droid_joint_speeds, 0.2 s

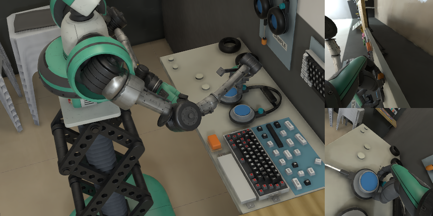R joints 47 17 -40 70 68 -76 -56, 532 -37 34, 0 0 -100, 13 99 0, 43, tips 16 18 124, 25 75 126, 6 75 126, -10 40 66, -22 39 60. L joints 36 40 -92 125 -25 -49 4, 333 -41 15, 82 1 -58, -1 100 0, 5, tips 17 -32 124, 16 -60 125, 7 -45 62, -10 -42 56, -22 -42 51. Torso joints 326. Base. Camera -58 -1369 1249, 16 73 -66, 95 -29 -9

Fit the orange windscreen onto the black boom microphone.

[0.00, 0.01, 0.00, 0.02, -0.02, 0.01, 0.01, 0.59, 0.000, 0.000, 0.000, 0.003, -0.005, 0.001, 0.000, 0.000, 0.000, 0.000, 0.000, 0.000, 0.000, 0.000, 0.000, -0.01, 0.00, 0.00, 0.01, -0.01, -0.02, -0.01, 0.97, -0.001, 0.066, 0.019, -0.008, -0.060, 0.020, 0.000, 0.000, 0.000, 0.000, 0.000, 0.000, 0.000, 0.000, 0.000, 0.000, 0.000, 0.000, 0.00]
